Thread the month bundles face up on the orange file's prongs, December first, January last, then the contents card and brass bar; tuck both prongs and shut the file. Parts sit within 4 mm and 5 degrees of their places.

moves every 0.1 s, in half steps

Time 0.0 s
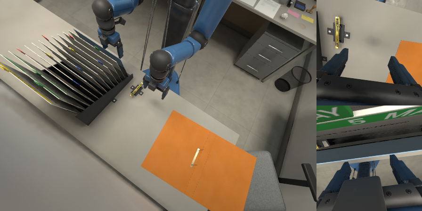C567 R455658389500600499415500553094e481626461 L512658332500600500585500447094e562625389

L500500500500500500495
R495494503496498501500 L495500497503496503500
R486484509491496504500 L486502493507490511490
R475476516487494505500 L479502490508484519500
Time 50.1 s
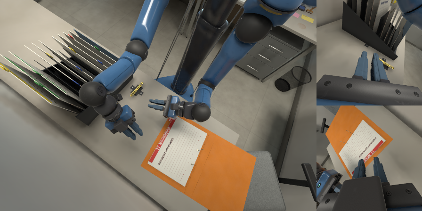C567 R493641274556573462420538454022e488626366 L504652315412535530525482595013e591674356

R431442504491472523500 L429476568509520522500
R430444506490472521500 L431476565509520522500
R428446508488472521500 L434478560507518521500
R430448510488472521500 L437480557506516519500
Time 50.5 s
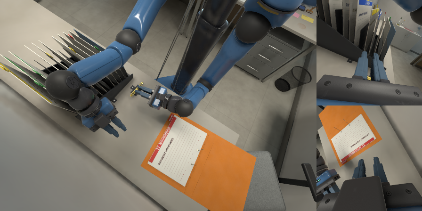C567 R478629276551580468427521435022e481610362 L489647330413519546542481589013e588673356

R431452512490472521500 L439484555506516517500
R437458510492474518500 L442486550506514515500
R443462511491478516500 L444488544505510513500
R453468509491482514500 L449494538504506507500
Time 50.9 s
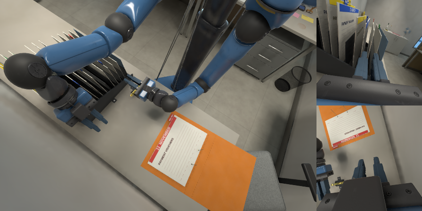C567 R464619278545585472439507421022e474594361 L477644342417507555554483583013e583673355

R461476509494486512500 L454498531
R475484506496490509500 L468500522
R490492502 L486500509
hold
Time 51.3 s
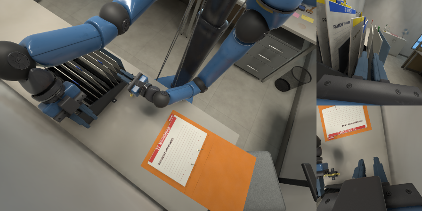C567 R458615280542587473446500416022e472588362 L470644347417506556555482582013e580672355

hold
hold
hold
L482502512
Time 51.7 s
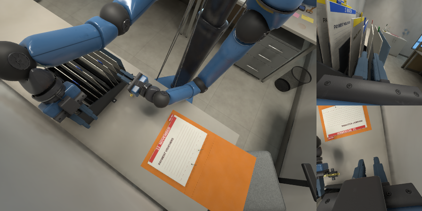C567 R458616279542587473445500416022e472588362 L470644347417505556555482582013e580672354

L465502525
L450502534
L443504538
L446502535
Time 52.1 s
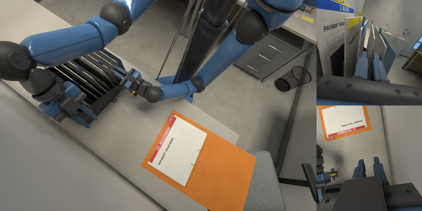C567 R458616280542587473445500416022e472588362 L460645354418505556555482582013e574671354

L461502525
L478500513
L495500505
hold
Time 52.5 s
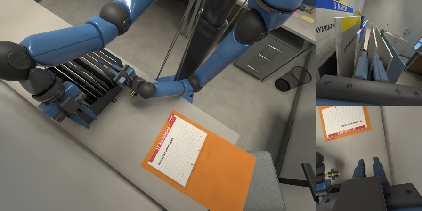C567 R458616280542587473445500416022e472588362 L454645358417505556555482582013e571670354

L502500500500500502487
hold
hold
hold
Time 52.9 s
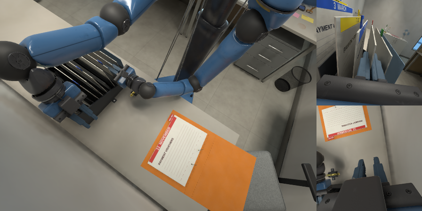C567 R458616280542587473445500416022e472588362 L454645358418505556555483582007e571670355

L500496498
L500482498
L497462497
L497446495
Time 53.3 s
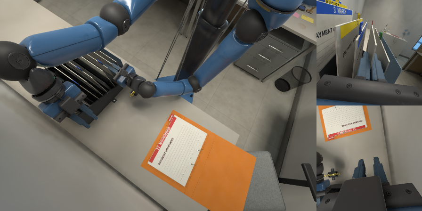C567 R458616280542587473445500416022e472588362 L454642357418505556555483582007e570670354

L499438496
L500450498
L500468498
L500484500
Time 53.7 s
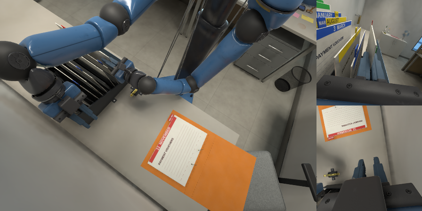C567 R458616280542587473445500416022e472588362 L453631356417505556555483582006e565668352

hold
hold
L500498500
L503498497
L525498484
